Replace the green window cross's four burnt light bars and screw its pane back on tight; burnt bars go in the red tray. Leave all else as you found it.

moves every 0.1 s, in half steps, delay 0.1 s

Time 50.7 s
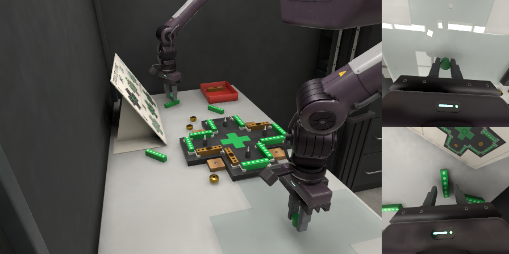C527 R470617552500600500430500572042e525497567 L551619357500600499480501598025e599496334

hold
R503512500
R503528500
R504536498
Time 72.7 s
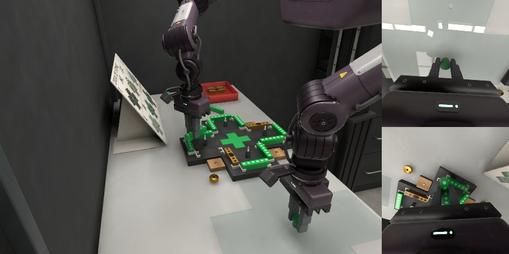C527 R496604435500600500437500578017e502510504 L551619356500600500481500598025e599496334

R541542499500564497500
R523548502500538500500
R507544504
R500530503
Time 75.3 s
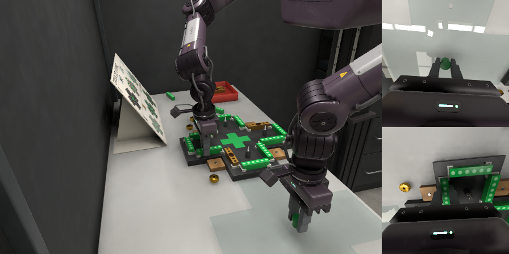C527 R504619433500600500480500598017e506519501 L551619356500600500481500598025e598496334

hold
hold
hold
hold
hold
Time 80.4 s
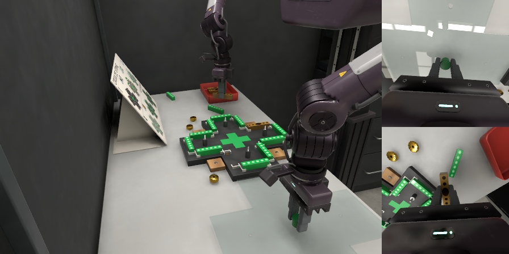C527 R527604517500600500541500591017e534489575 L551619356500600500481500598025e598496334

R506498610501468501500
R506498607500468500500
R504500606500466500500
R505500609500466500500e570474509
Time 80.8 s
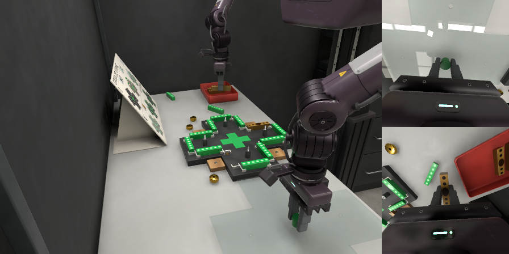C527 R528604541500600500517500598017e557481584 L551619356500600500481500598025e598496334

R505500609500468500500
R506500607500468500500
R507508603501470501500
R504534576501478501500e492506500
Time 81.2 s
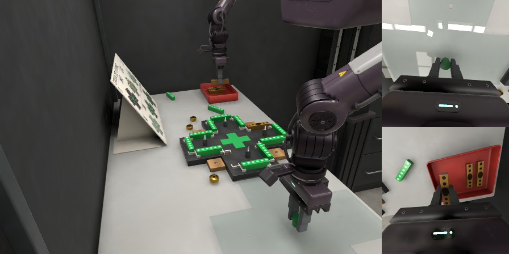C527 R529604565500600500493500600017e570475585 L551619356500600500481500598025e598496334

R504560549500486500500e457524500
R498570523500492500500e429526495
R502568507e416526489
R501550499e433522488
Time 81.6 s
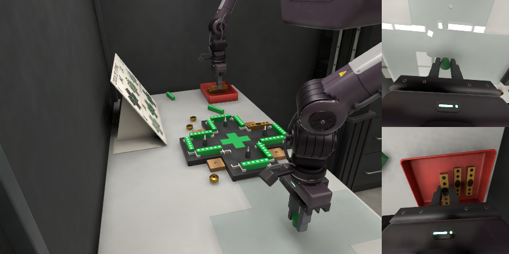C527 R529617574500600500483500599017e562478584 L551619357500600499481501598025e598496334

R504532498500500503510e458516490
hold
R506502500500500500500
hold
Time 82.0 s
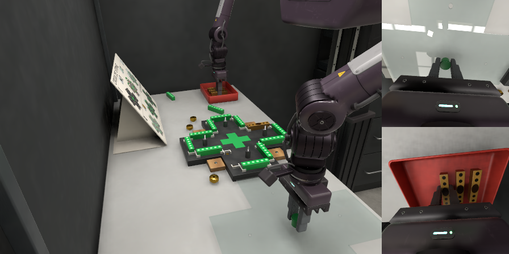C527 R530623574500600500483500599017e551482583 L550619357500600499481501598025e598496334

hold
hold
R500498500
hold
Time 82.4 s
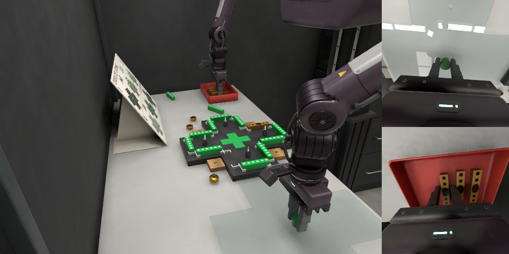C527 R529624574500600500483500599027e551482582 L550619356500600500481500598025e598496334

hold
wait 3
R504500496
hold
hold
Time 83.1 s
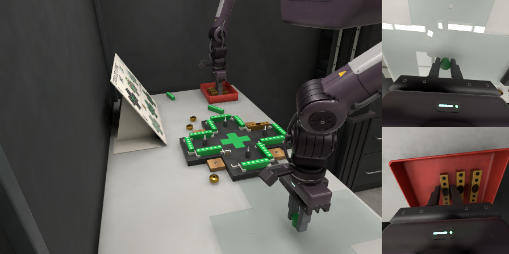C527 R529624574500600500483500599027e551482582 L551619356500600499481500598025e598496334

hold
R503474500
R501446501e543464509
R499426501500506500500e554452508
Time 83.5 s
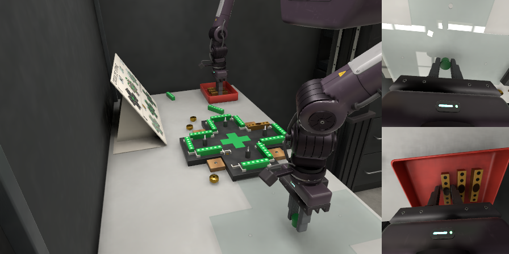C527 R530622573500600500483500599027e553481583 L550619356500600499481501598025e598496334

R494420500500520500515
R479436500500550500500
R462460501500580500500
R452482503500596500500
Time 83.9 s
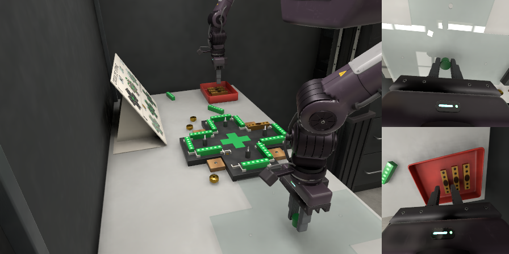C527 R527606574500600500502500600027e565472584 L551619356500600500481500598025e598496334

R451496504500598500500e490526502
R453500504500598500500e483530501
R456498504500598500500e479526500
R456498504500598500500e479522500
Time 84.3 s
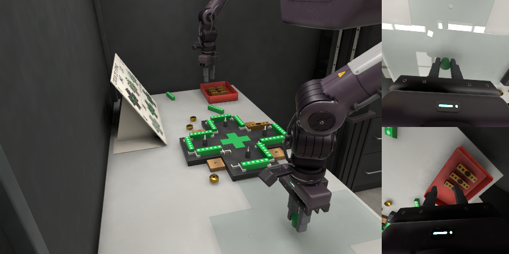C527 R516604574500600500569500573042e563477585 L550619356500600499481501598025e598496334

R458498502500596500500
R455498503500598500500
R455500503500598500500
R453500501500598500500
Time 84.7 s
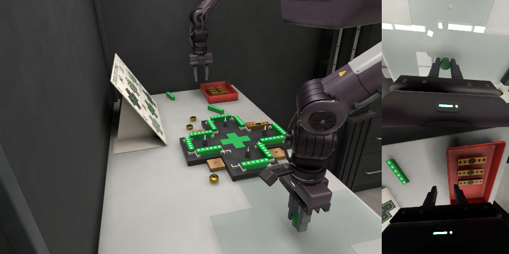C527 R506604575500600500600500507042e558481584 L551619356500600499481500598025e598496334

R455498503500596500500
R456498504501598501500
R456498504501598501500
R455498503500598500500
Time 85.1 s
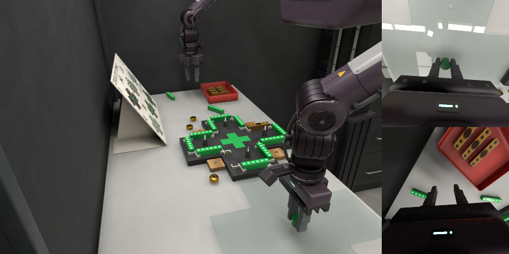C527 R496604576500600500578500437042e550484582 L550619357500600499481501598025e598496334

R455498503500596500500
R455498503500596500500
R455498503500598500500
R456498501500598500500
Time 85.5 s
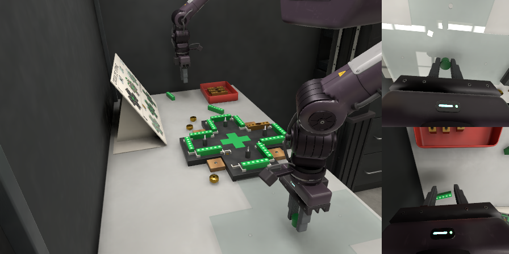C527 R485604577500600500515500401042e542486579 L550619356500600499481501598025e598496334

R456498501500598500500
R456500504501598501500
R456504504501596501500
R460522502500588500500e447516463
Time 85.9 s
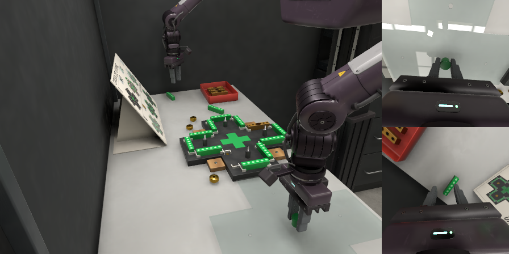C527 R475604577500600500444500417042e534488575 L550619357500600499481501598025e598496334

R465544501500576500500e448532456
R477552501500546503500e463544467
R500554500e483544477
R504530501501502501500
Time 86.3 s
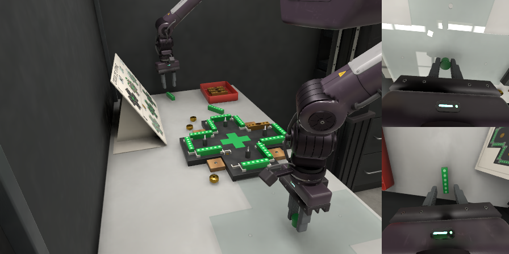C527 R467613577501600500409500458042e524495567 L550619356500600499481501598025e598496334

hold
hold
hold
hold
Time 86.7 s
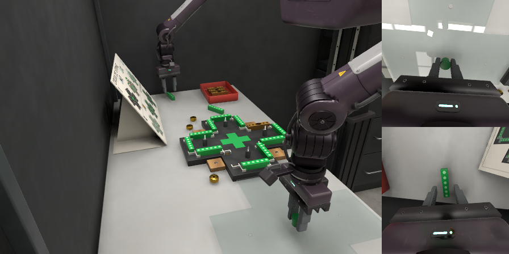C527 R467617578500600500409500459042e523498566 L551619357500600499481501598025e598496334

hold
R503514500
R504528498
R504534496500498500500e490536481
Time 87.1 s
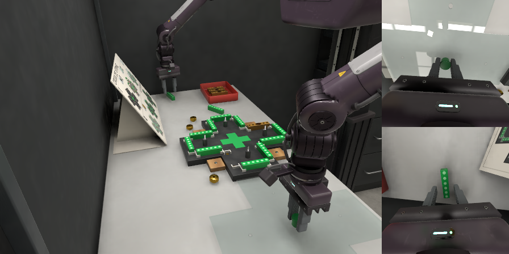C527 R467619578500600500409500459042e523499565 L551619357500600499481501598025e598496334

R503530497e495538482
R506518500
R503504500
hold
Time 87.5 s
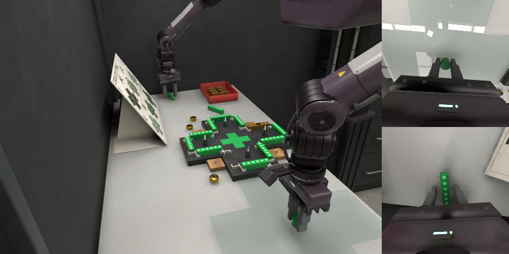C527 R467625577500600500409500458042e522505563 L550619356500600499481501598025e598496334

R504498498500500500467
hold
R503498500
hold
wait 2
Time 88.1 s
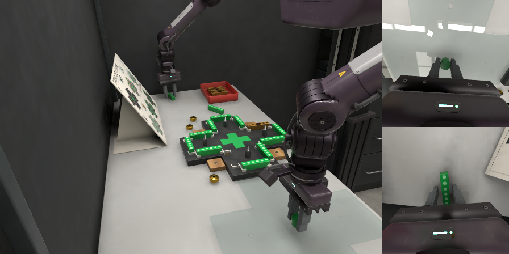C527 R467625577500600500409500458027e522505562 L550619356500600499481501598025e598496334

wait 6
R503496500
hold
hold
hold
R504470498
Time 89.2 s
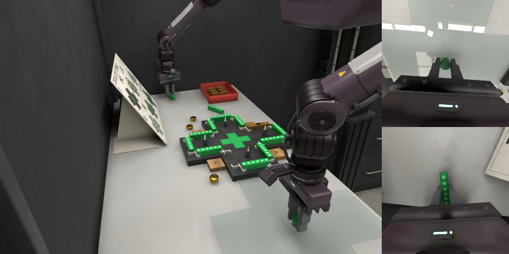C527 R467625577500600500409500458017e522505562 L550619357500600499481501598025e598496334

R504442498
R504422498
R505416491500496500500
R516430464500480500500
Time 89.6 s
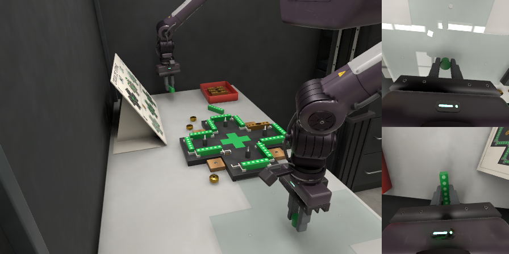C527 R467612577500600501409500458017e526498568 L550619357500600499481501598025e598496334

R527454430499462499500
R536476409499452499500
R540490399500446500500
R542498396500444500500
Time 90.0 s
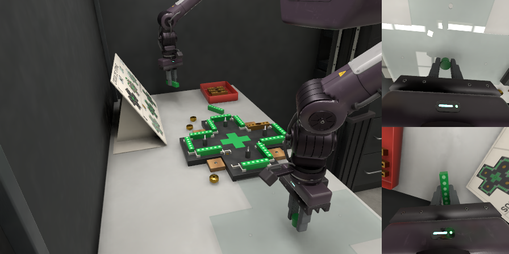C527 R473604561500600500426500433017e532491574 L551619357500600499481501598025e598496334

R541500397500444500500
R541500397500444500500
R541498397499444499500
R541498397499446499500
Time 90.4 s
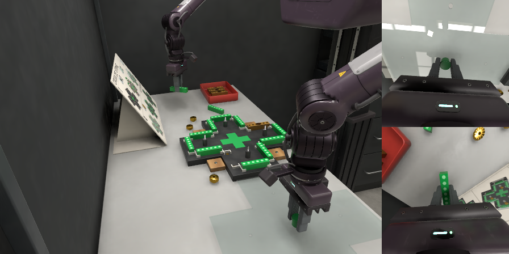C527 R481604539500600501461500408017e532491574 L551619356500600499481500598025e598496334

R541500397500446500500
R541500397500444500500
R541498397499444499500
R541498397499444499500e454520456
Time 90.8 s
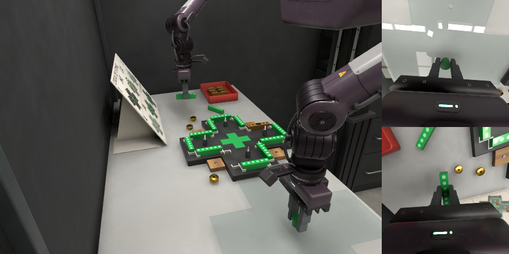C527 R490604516500600500503500400017e526495569 L551619356500600500481500598025e598496334

R538498397499446501500
R540498399500446500500
R543498398500444500500
R540498399500444500500e449522422
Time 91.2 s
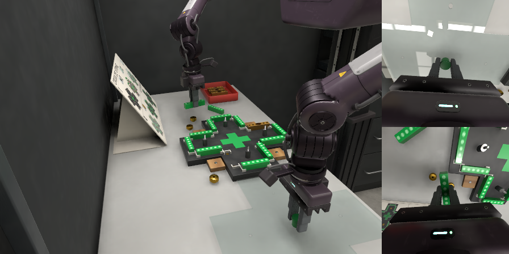C527 R498604493500600500544500410017e517500559 L551619356500600500481500598025e598496334

R540498399500444500500e450518412
R540498399500444500500e455518406
R541500400500446500500e462518402
R540498399499446501500
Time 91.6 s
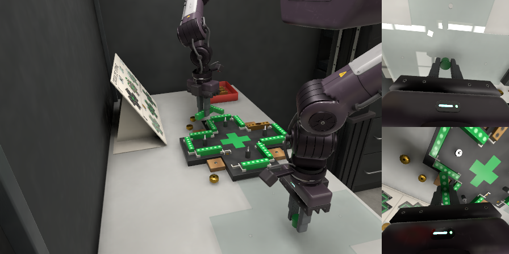C527 R506604470500600500577500437017e506505540 L551619356500600500481500598025e598496334

R540498399499444501500
R541498400500444500500
R541498400500446500500
R541498400500446500500
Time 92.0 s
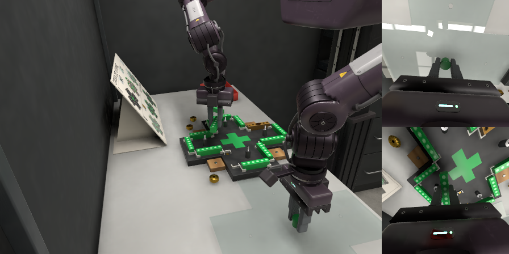C527 R515604447500600500597500475017e501508517 L551619356500600500481500598025e598496334

R539502403500446500500e510500390
R534516415497452500500e516500404
R529532429497460500500
R518546462499476501500
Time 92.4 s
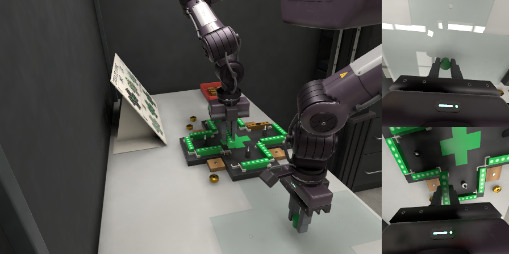C527 R522606426500600500599500513017e503509494 L551619356500600500481500598025e598496334

R508550491
R500534503
R500516506
R502506504
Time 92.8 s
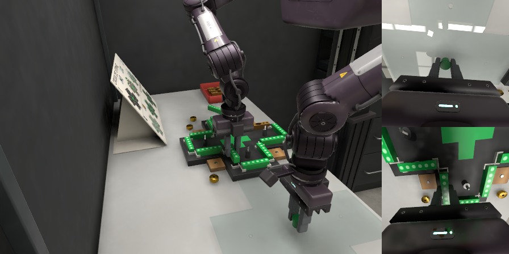C527 R524615423499600500598500520017e507514487 L551619356500600500481500598025e598496334

hold
R501498501
hold
hold
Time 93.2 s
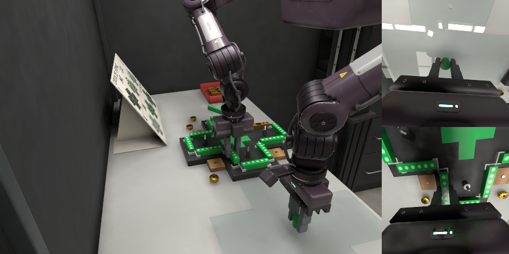C527 R524616422499600500598501520017e507514487 L551619356500600500481500598025e598496334

hold
R500498506
R499498507
hold
hold
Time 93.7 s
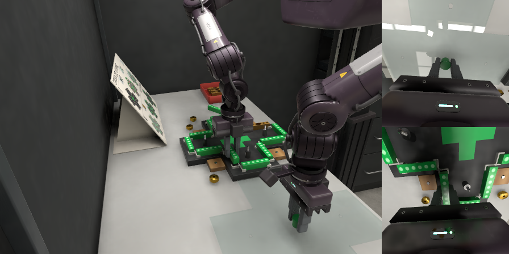C527 R524616423499600500598501520017e507514488 L551619356500600500481500598025e598496334

hold
R500506503
R500512503
R502516504
R502516504
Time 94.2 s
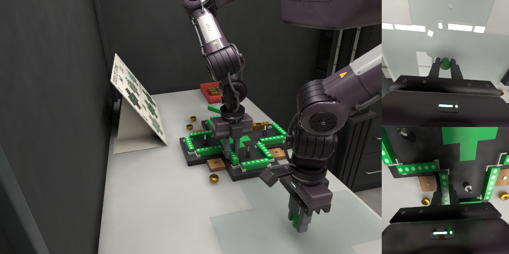C527 R523617423500600500598500520017e507515487 L551619356500600500481500598025e598496334

R502510504
hold
hold
R500500503500500500517
hold
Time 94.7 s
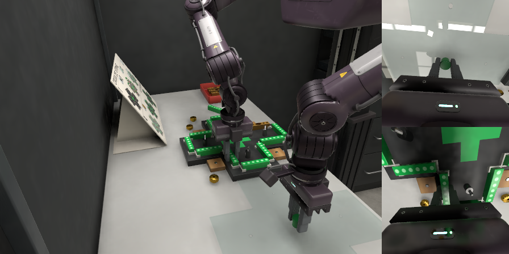C527 R523620423500600500598500520017e508516487 L551619356500600500481500598025e598496334

hold
hold
hold
hold
R503498503
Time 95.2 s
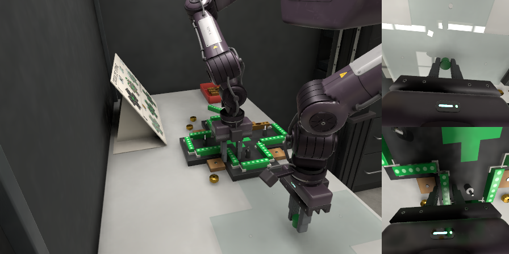C527 R523620423500600500598500520034e508516487 L551619356500600500481500598025e598496334

hold
R503484503
R500460503
R503440508500494500500
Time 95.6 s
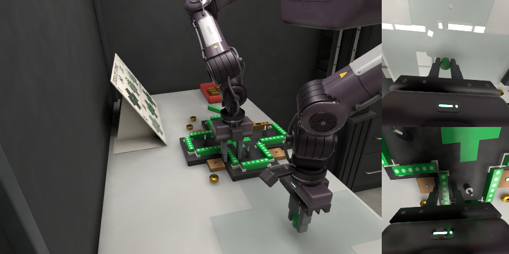C527 R524619423500600500598500520034e508516487 L551619356500600500481500598025e598496334

R512428519500484500500
R526438542500464500500e476460527
R545466570501440499500e478468537
R557488589501422499500e483478543
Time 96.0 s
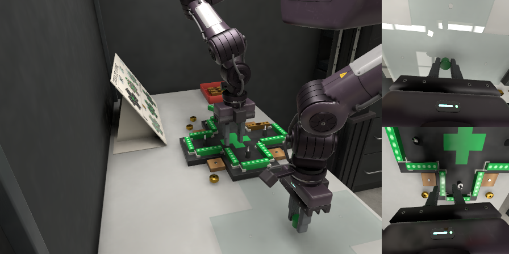C527 R526605427499600500594501533034e503508492 L551619356500600500481500598025e598496334

R560498594500416500500e487482542
R559500593500416500500
R560500592500418500500
R560498592500416500500
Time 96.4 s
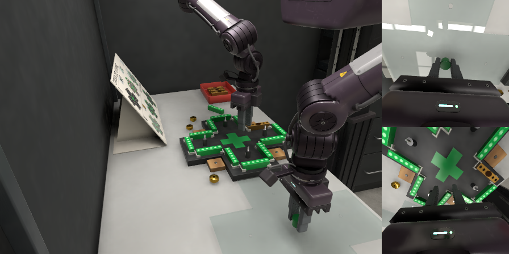C527 R539604447500600500558500582034e500504502 L551619356500600500481500598025e598496334

R560498592501416499500
R556512585501424499500e500498518
R546532571500436500500e502514518
R531550549500458500500e512540532
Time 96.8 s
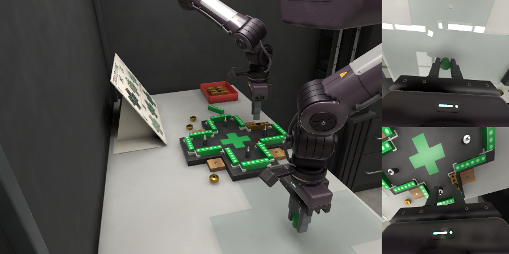C527 R552605466500600500499500600034e499503508 L551619356500600500481500598025e598496334

R514558523500482500500e519556544
R503554508e520548537
R500538503e514528518
R501522501500500500475
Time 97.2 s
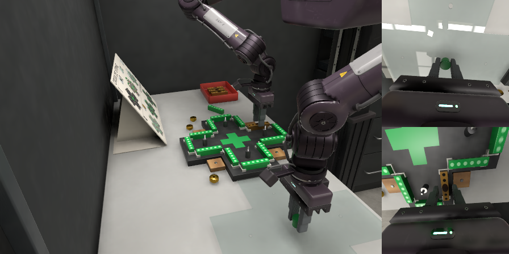C527 R556616472500600500480500598034e503513515 L551619356500600500481500598025e598496334

hold
hold
hold
hold
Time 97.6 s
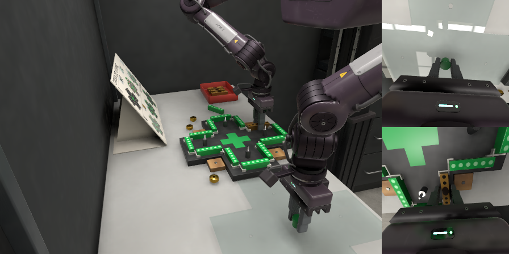C527 R556619472500600500480500598021e504515515 L551619356500600500481500598025e598496334

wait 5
R501500501
hold
hold
R501476501
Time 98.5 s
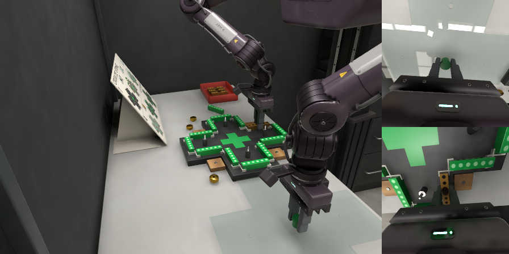C527 R556619472500600500480500598017e504515515 L551619356500600500481500598025e598496334

R502452504
R499436513
R493434529
R485454559e499464582
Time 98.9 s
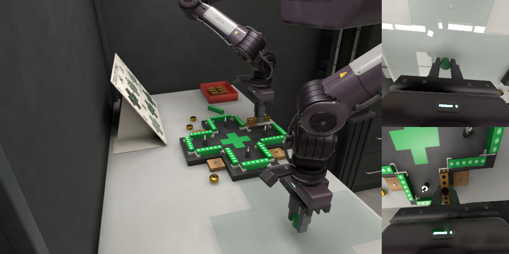C527 R556610473500600500480500598017e502511517 L551619356500600500481500598025e598496334

R478478588e522468635
R476494602500502500500e541458655
R475498606e561442657
R473500602
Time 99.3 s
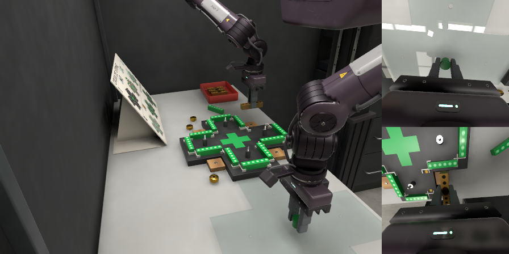C527 R551604489500600501481500598017e506503542 L551619356500600500481500598025e598496334

R476500599
R476500599500502500500
R477498598
R477500600e644460573
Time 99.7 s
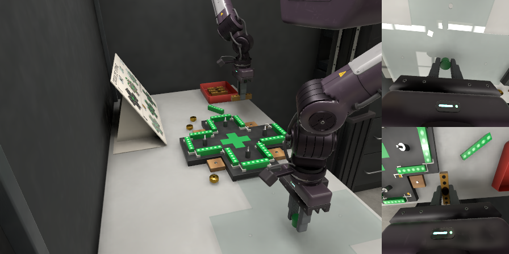C527 R545604511500600500482500598017e531490573 L551619356500600500481500598025e598496334

R475500603
R473500605e576448520 Le494498500
R473500602500502500500e547448507
R472498606e547456504
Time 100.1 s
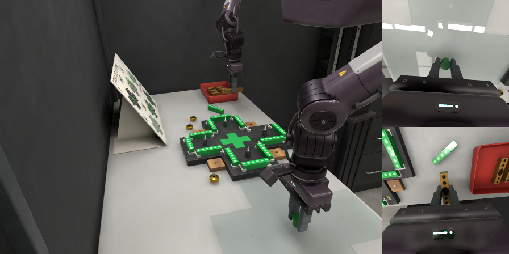C527 R540604532500600500482500598017e558481584 L551619357500600500481500598025e598496334

R470498602e545472503
R477504598e531486501
R480512592
R485538567501502501500
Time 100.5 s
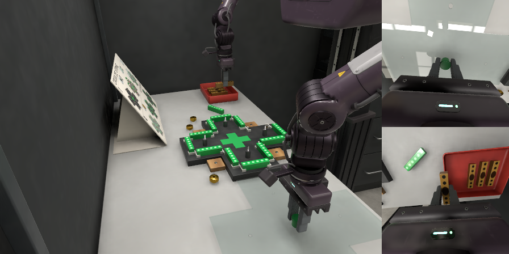C527 R533604555500600500483500599017e567474585 L551619356500600500481500598025e598496334

R491564537
R495570514
R500564503e428530487
R503546500e440524486
